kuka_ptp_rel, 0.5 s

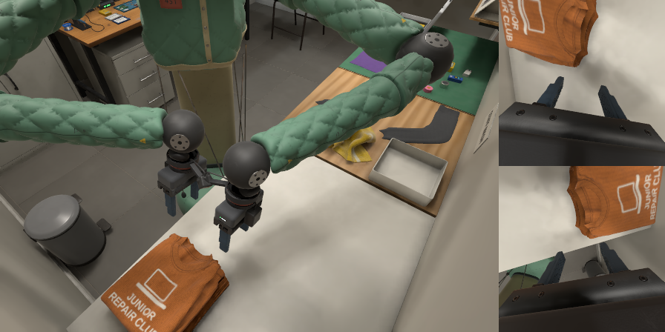R joints 83 31 -97 114 68 -91 37, 685 -35 985, 18 -16 -97, 72 -65 24, 67. L joints 79 39 -90 105 74 -73 -65, 788 85 985, 18 -16 -97, -72 65 -24, 66. Torso joints 773. Base. Camera 1085 86 1586, -64 7 -77, 11 99 0

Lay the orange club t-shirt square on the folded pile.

R: PTP_REL {A1 2.84, A2 -0.64, A3 3.57, A4 1.96, A5 5.62, A6 -3.18, A7 1.21}
R: GRIP(69.9)
L: PTP_REL {A1 3.71, A2 2.73, A3 1.85, A4 2.63, A5 4.92, A6 -4.46, A7 -1.07}
L: GRIP(70.1)
SET_torso({t1 -1.4})
